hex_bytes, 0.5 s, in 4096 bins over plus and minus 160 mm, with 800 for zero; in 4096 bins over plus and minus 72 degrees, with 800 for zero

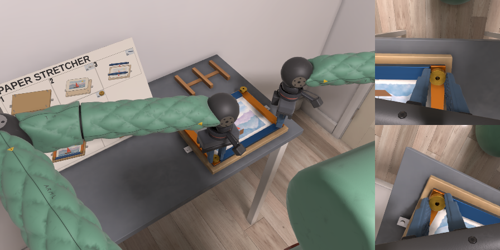R 316 792 696, 0 100 0, -31 0 -95, 23. L 91 791 548, -1 100 0, -93 0 -36, 24. Base. Camera 1640, 1 76 65, 100 -1 0

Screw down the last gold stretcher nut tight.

800800800800800800FF78078058048027FBEA5FF9800800800
